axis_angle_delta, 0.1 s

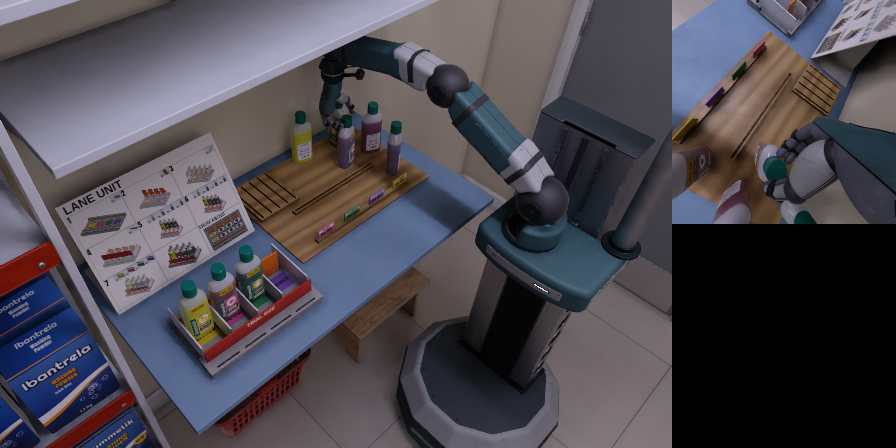R 94 -623 1048, -59 10 -80, 79 -13 -60, 36, tips 16 22 125, 21 72 126, 4 73 126. Base. Camera 1045 350 2022, -47 -50 -72, -73 68 1

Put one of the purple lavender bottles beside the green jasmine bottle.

position: 0.0 0.0 -1.2; rotation: -0.68 -0.70 0.24 0.2; gripper: 1.9; thumb: 0.0 0.5 0.0; index: 0.0 -0.6 0.0; middle: 0.0 -0.5 0.0
base: 0.0 0.0 0.0
